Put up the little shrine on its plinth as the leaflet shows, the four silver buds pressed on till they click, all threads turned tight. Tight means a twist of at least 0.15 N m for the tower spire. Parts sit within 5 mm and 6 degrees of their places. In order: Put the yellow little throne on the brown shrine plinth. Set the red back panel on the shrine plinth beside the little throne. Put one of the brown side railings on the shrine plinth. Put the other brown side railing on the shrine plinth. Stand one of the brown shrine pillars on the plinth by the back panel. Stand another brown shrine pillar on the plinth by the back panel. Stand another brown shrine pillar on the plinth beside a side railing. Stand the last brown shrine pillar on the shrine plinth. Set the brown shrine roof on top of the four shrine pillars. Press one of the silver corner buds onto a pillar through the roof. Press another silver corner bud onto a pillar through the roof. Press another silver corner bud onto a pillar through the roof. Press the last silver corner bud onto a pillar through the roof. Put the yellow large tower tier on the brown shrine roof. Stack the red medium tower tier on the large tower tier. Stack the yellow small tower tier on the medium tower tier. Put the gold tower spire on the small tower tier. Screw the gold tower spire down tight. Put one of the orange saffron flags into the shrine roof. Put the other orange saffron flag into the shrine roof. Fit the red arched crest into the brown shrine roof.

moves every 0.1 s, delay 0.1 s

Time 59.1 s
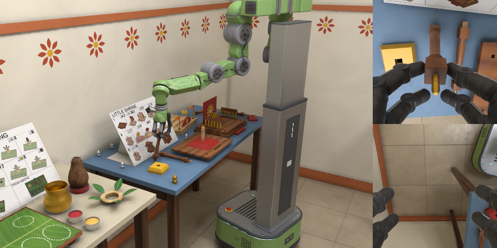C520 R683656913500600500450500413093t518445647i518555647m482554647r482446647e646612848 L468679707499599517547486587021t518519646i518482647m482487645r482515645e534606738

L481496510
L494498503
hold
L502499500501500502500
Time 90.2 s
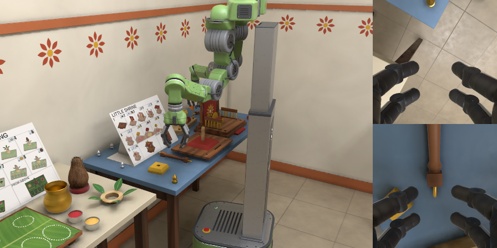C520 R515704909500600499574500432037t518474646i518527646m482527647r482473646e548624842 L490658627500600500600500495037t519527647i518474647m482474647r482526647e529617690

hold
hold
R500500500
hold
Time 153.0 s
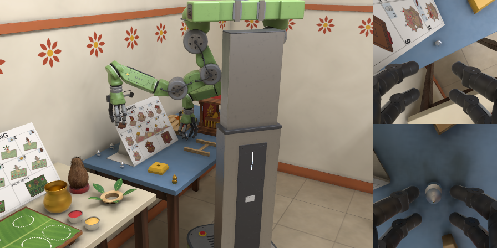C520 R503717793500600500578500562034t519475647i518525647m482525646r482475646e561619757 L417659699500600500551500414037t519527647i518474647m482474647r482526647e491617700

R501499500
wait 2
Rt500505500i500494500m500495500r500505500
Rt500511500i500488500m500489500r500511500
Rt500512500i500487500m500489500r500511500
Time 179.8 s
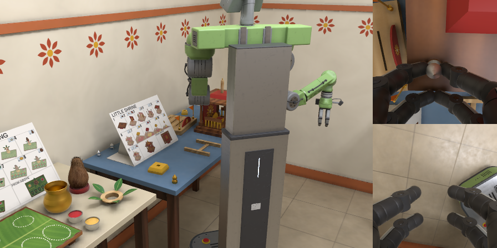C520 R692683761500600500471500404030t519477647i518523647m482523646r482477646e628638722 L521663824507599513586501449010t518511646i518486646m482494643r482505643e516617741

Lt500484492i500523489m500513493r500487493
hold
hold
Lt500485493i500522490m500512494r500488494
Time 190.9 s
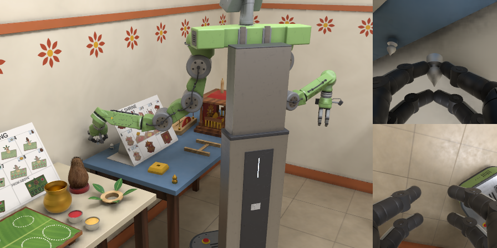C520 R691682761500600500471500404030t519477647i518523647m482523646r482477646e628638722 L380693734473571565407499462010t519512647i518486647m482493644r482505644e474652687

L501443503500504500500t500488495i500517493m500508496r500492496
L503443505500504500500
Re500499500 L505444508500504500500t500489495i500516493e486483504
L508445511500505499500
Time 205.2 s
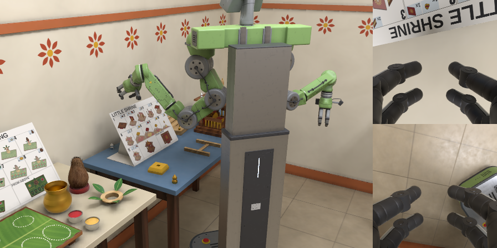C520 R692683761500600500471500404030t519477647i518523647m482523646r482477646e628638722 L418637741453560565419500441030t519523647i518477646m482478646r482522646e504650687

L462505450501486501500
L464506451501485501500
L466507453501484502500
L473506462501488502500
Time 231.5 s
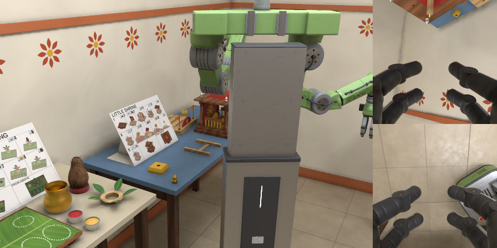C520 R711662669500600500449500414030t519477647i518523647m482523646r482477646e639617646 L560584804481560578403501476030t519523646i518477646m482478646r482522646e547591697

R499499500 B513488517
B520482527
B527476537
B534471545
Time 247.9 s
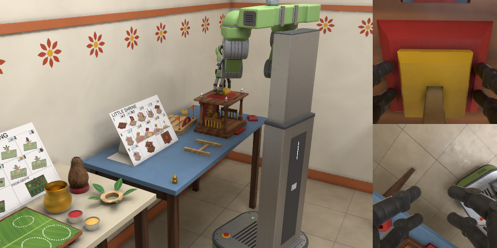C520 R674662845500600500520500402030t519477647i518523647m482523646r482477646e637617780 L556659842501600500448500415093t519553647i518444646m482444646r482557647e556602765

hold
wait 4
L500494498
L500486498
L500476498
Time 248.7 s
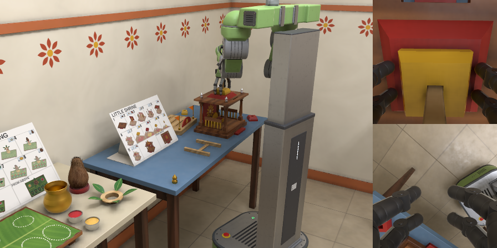C520 R674662845500600500520500402030t519477647i518523647m482523646r482477646e637617780 L556658842501600500448500415092t519554647i518446647m482446646r482554647e556601765

Re501499501 L500467498e500487504
L500462498e500483505
Re501502502 L500460498e500477504
L500462499e500476506
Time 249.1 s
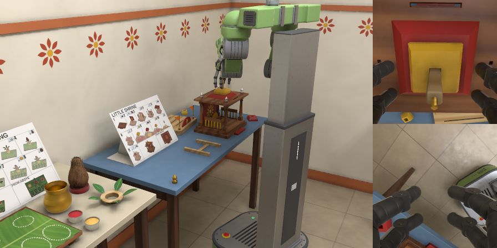C520 R674662845500600500520500402030t519477647i518523647m482523646r482477646e637616780 L556646842501600500448501415092t519554647i518446647m482446646r482554647e556596766

L500467498
L500476498
L500489498
hold
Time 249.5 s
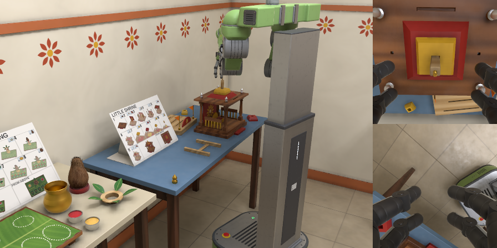C520 R674662845500600500520500402030t519477647i518523647m482523646r482477646e637617780 L556632842501600500448501415092t519554647i518446647m482446646r482554647e556587767

hold
R492499505t500497500i500503500m500503500r500497500 L490494493
R483501512500501500500t500492500i500508500m500509500r500492500 L479490486
R472509519t500487500i500513500m500514500r500486500 L464493477
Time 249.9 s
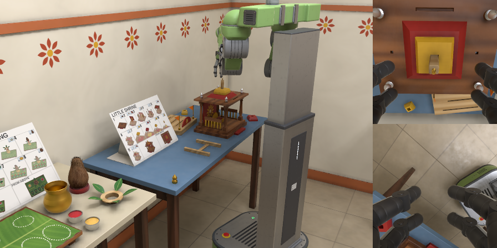C520 R673662846500600500520500402031t519477647i518523647m482523646r482477646e636617780 L555630841501600500448500415092t519554647i518446647m482446646r482554647e555587766

R463517525501501500500t500484500i500517500m500517500r500483500 L453499469e479504477
R457522528501502500500t500485500i500516500m500516500r500484500e496510507 L448503464e477507473
R456525528 L448505462499499500500e479508472
R456528527e496508509 L449507460e480507472
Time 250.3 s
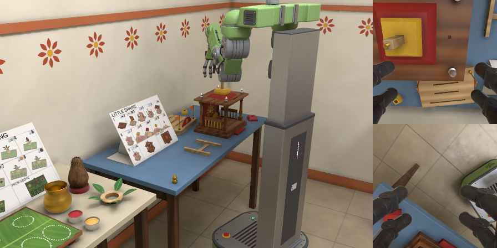C520 R658669857500600499518499402065t519459647i518540647m482540647r482460647e634621785 L537629830501600501448501415092t519554647i518446647m482446646r482554647e547589756

R457529527501501500500m500502500 L451509459
R457529527501502501500 L452508458
R457532526 L453510456
R458533526502501500500 L454511454
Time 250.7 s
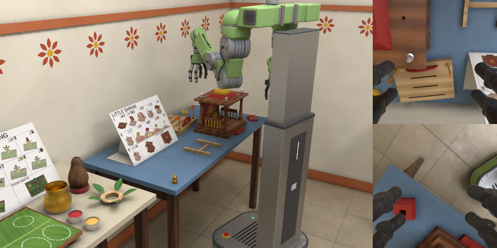C520 R639682869500600498516498401074t519455647i518545647m482545647r482455646e630624793 L515633812501600501449501414092t519554647i518446647m482446646r482554647e539594742

R459534525502502500500 L456512452
R463535524 L458512450
R468535521502502501500 L460511449
R476530516 L463512447499499501500
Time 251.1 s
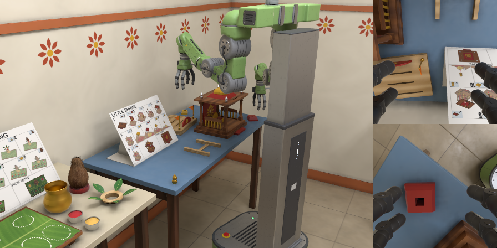C520 R621698880501600498514498401075t519455647i518545647m482546647r482455646e625627804 L496638792501600501449501414092t519554647i518446647m482446646r482554647e534599729

R486521510 L466512446
R494511504e498500504 L468512444e496517476
L470513442
R500499498501501500500 L473513441
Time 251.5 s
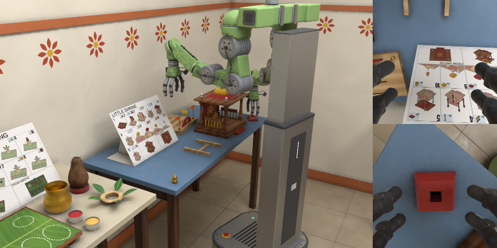C520 R613708885500600499513499401075t519455647i518545647m482546647r482455646e622627811 L481643769500600501449501414092t519554647i518446647m482446646r482554647e533606717

R500498499 L475512440
L478513439
L482513439
L485513438
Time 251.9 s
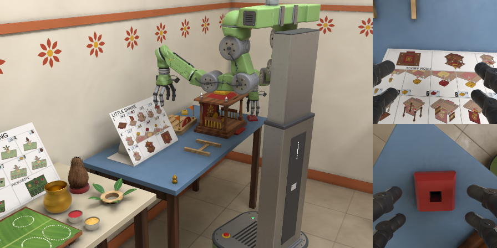C520 R613708885500600500512500401075t519455647i518545647m482546647r482455646e622627810 L471648744500600501449501414092t519554647i518446647m482446646r482554647e533612707

L488512436
L491512435499499500500
L494512435
L497511436
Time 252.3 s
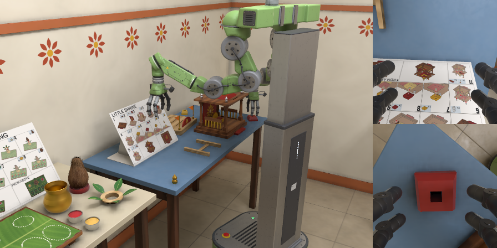C520 R613708885500600500512500401075t519455647i518545647m482546647r482455646e622627810 L466653717501600501450501414092t519554647i518446647m482446646r482554647e536617698

L500511436e506507487
L502511435e506504487
L504509436e505502488
L508509436e503504488
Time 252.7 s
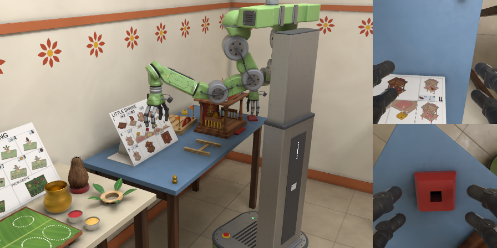C520 R613708885500600500512500401075t519455647i518545647m482546647r482455646e622627811 L465658689501600501450501413092t519554647i518446647m482446646r482554647e538620692

L510509436e502504488
L511509437499499501500e501504488
L513508441
L512506453
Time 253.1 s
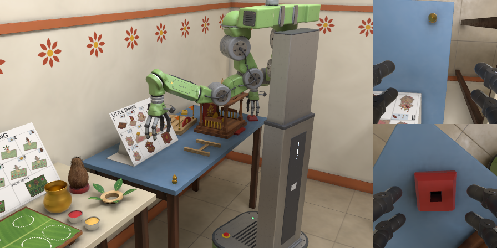C520 R613708885500600500512500401075t519455647i518545647m482546647r482455646e622628810 L469662662500600501451501413092t519554647i518446647m482446646r482554647e539621687

L509503467
L505501482
L502501494
hold
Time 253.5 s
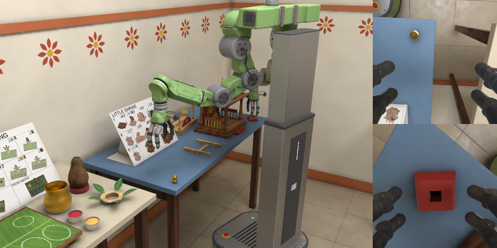C520 R613708885500600500512500401075t519455647i518545647m482546647r482455646e622628810 L473664648500600501451501413092t519554647i518446647m482446646r482554647e538622683

L501500500499500500500
L501500499
hold
hold
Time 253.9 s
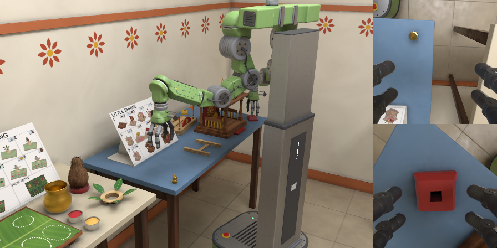C520 R613708885500600500512500401075t519455647i518545647m482546647r482455646e622628810 L474664647500600500451500413092t519554647i518446647m482446646r482554647e538623683

hold
L501499500
L501500501
L501500500
hold
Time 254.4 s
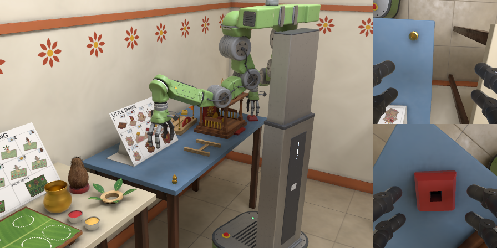C520 R613708885500600500512500401075t519455647i518545647m482546647r482455646e622628810 L474664648500600499451500413092t519554647i518446647m482446646r482554647e538623683

hold
hold
R502513499
R503525498500499500500
R502526498
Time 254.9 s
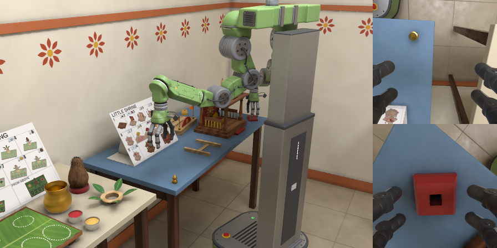C520 R614712885500600500513500401075t519455647i518545647m482546647r482455646e622628811 L474664648500600500451500413092t519554647i518446647m482446646r482554647e538623683

R501519499
R500510500
hold
L501500499
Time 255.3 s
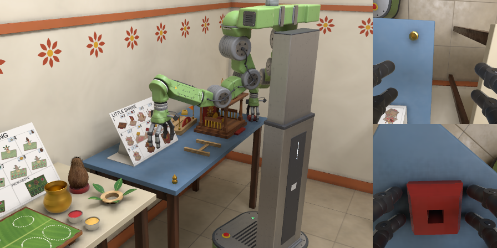C520 R614719885500600500513500401075t519455647i518545647m482546647r482455646e621629813 L474664648500600499451500413092t519554647i518446647m482446646r482554647e538623683

hold
hold
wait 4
Rt500505500i500495500m500494500r500506500
Rt500511500i500489500m500489500r500511500
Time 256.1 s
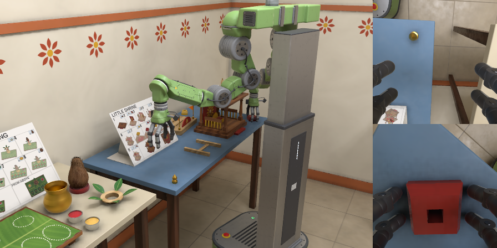C520 R614719885500600500513500401075t519455647i518545647m482545647r482455646e621629813 L474664648500600499451500413092t519554647i518446647m482446646r482554647e539623683

Rt500511500i500488500m500488500r500512500
Rt500504499i500494499m500494499r500506499
Rt500509498i500486498m500486498r500514498
Rt500515497i500477495m500477495r500523495
R500495500t500517497i500476495m500476495r500525495
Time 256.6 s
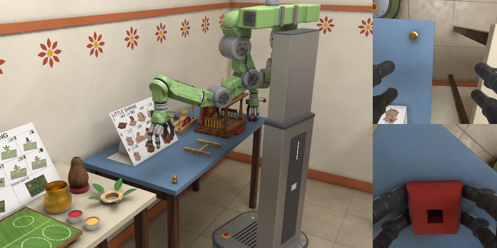C520 R614719885500600500513500401058t519463646i518537646m482537646r482463646e621629813 L474664648500600499451500413092t519554647i518446647m482446646r482554647e539623683

R500488500500499500500
R497480501500497500500
R493474504500493500500
R487469508500491500500
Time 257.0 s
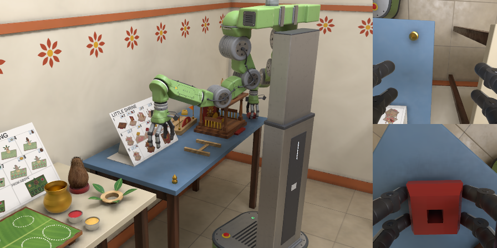C520 R613713886500600500516500401056t519464647i518537646m482536646r482464646e621629812 L474664648500600499451499413092t519554647i518446647m482446646r482554647e539623683

R481468511500491500500
R479471511500492500500
R482477509499493500500
R489486505
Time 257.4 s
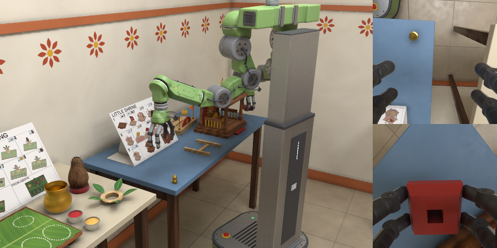C520 R605700890500600501529500404056t519464647i518537646m482536646r482464646e618624815 L474664648500600499451500413092t519554647i518446647m482446646r482554647e539623683

R496494501
hold
hold
hold
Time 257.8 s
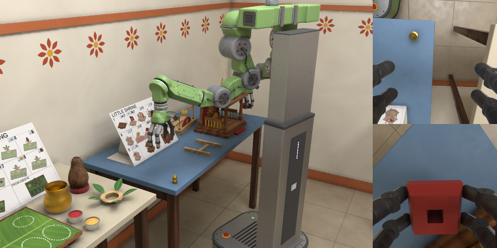C520 R603698891500600500531499405056t519464647i518537646m482536646r482464646e617622817 L474664648500600499451500413092t519554647i518446647m482446646r482554647e539623683

B496499495
B485494482
B471489464
R505498498501499501500 B460485450
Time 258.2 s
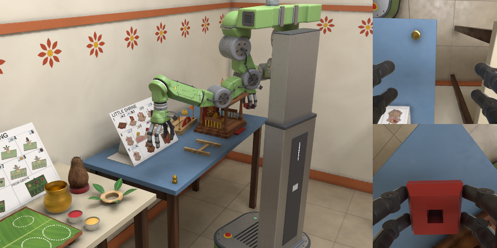C520 R612698889501600499528499404056t519464647i518537646m482536646r482464646e622622815 L474665651501600499448500415092t519554647i518446647m482446646r482554647e540623684

B454484442
R505498498 B454484443
B461486452
B474490467
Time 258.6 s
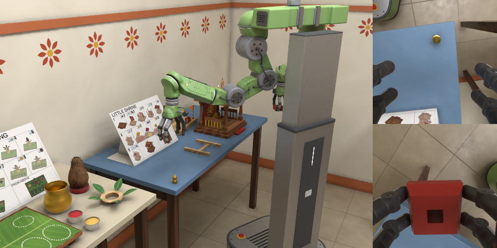C520 R662698875499600500512500401056t519464647i518537646m482536646r482464646e655622801 L487663663499600500434499425092t519554647i518446647m482446646r482554647e554623685

B489496486
hold
hold
hold
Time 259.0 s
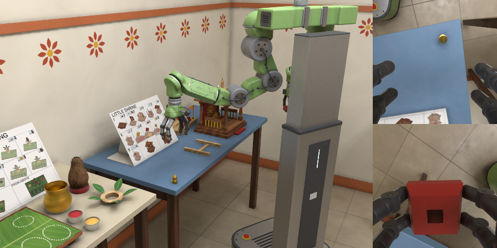C520 R671698871500600500508500400056t519464647i518537646m482536646r482464646e667622795 L487664667500600500431500427092t519554647i518446647m482446646r482554647e559623685

hold
hold
hold
hold
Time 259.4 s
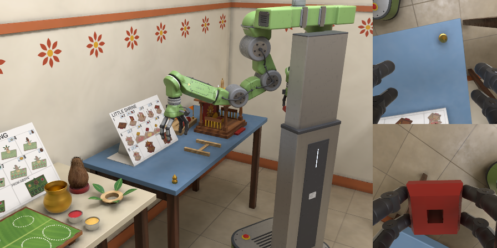C520 R672698871500600500508500400056t519464647i518537646m482536646r482464646e667622795 L488664666500600500431499427092t519554647i518446647m482446646r482554647e559623686

hold
hold
R489493498 L500500499
R478485495500499500500
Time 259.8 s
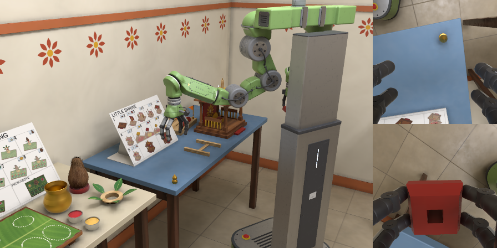C520 R671698872500600500508500400056t519464647i518537646m482536646r482464646e667622796 L487664667500600499431500427092t519554647i518446647m482446646r482554647e559623686

R466476494500495500500
R457468493500490500500
R451463492500488500500
R450462491499488501500
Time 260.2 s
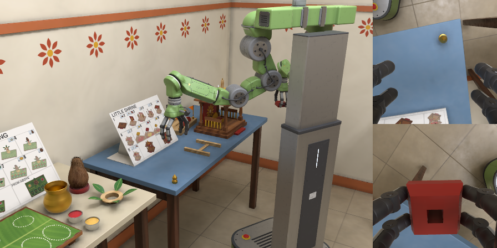C520 R655686869501600501518501402056t519464647i518537646m482536646r482464646e661621792 L488664666500600500431499427092t519554647i518446647m482446646r482554647e559623686

R450461491499489501500
R451461490499489500500
R451462489499490500500
R450461488499490501500
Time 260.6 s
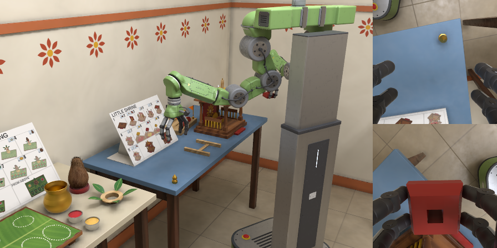C520 R633670865501600501534500406056t519464647i518537646m482536646r482464646e653616790 L487664667500600499431499427092t519554647i518446647m482446646r482554647e559623686

R450462488499490501500
R450463487499490500500
R449463486500490500500
R450465486500491501500
